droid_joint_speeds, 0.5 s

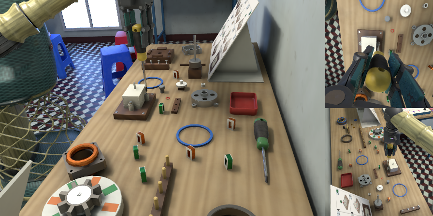R joints 114 -15 -93 99 65 -94 38, 603 -598 216, 0 -1 -100, 83 -56 1, 30. Torso joints 412. Camera 562 -1341 423, 10 86 -51, 98 -16 -8

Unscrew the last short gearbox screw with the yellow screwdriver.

[-0.20, 0.04, -0.22, -0.03, 0.14, -0.21, 1.90, 0.81, 0.002]
